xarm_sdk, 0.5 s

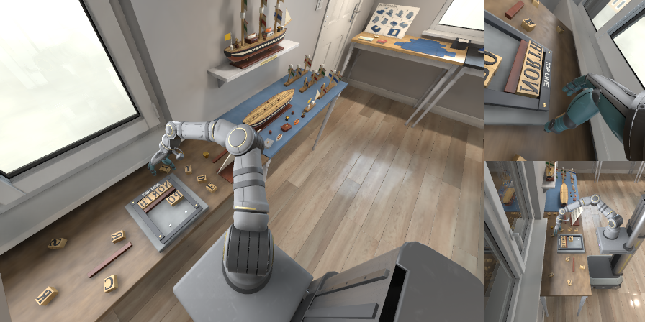R 565 -36 66, -1 0 -100, 51 86 -1, 69, tips 12 -1 104, 18 80 106, 4 80 105. Base. Head -48 50. Camera -9 100 697, 43 -48 -76, -75 -67 0
arm.set_servo_cartesian([565.2, -35.9, 65.8, -179.6, -0.5, 149.1])
arm.set_gripper_position(726)
arm.move_thumb(12.2, -1.3, 104.4)
arm.move_index(17.9, 80.3, 105.6)
arm.move_middle(3.9, 79.8, 105.4)
base.move(0.0, 0.0, 0.0)
head.move(-48.3, 49.5)

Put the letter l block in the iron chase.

arm.set_servo_cartesian([608.4, -57.0, 57.0, -179.9, 0.0, 114.6])
arm.move_thumb(12.3, -1.2, 104.4)
arm.move_index(17.9, 80.6, 105.6)
arm.move_middle(3.9, 80.0, 105.4)
head.move(-48.2, 49.5)
